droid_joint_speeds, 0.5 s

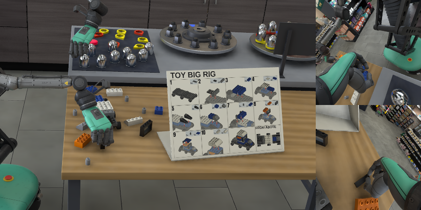R joints 39 19 -30 66 1 -68 57, 627 -268 15, 1 1 -100, 83 -56 0, 0, tips 17 35 106, 19 56 107, 6 43 71, -10 40 63, -21 40 57. L joints 91 61 -107 101 124 -63 -85, 394 191 121, -1 1 -100, 36 93 1, 5, tips 18 -32 106, 18 -61 108, 7 -43 74, -10 -41 66, -22 -39 60. Torso joints 302. Base. Camera 1015 -1747 969, -12 88 -46, 98 18 8

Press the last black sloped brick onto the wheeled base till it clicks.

[0.00, 0.02, 0.02, 0.09, 0.02, -0.08, -0.02, 1.00, 0.002, 0.001, 0.001, 0.000, 0.000, 0.000, 0.000, 0.000, -0.002, 0.000, 0.002, -0.004, -0.001, -0.001, -0.003, 0.00, 0.00, 0.00, 0.00, 0.00, 0.00, 0.00, 0.95, 0.000, 0.000, 0.000, 0.000, 0.000, 0.000, 0.000, 0.000, 0.000, 0.000, 0.000, 0.000, 0.000, 0.000, 0.000, 0.000, 0.000, 0.000, 0.000]
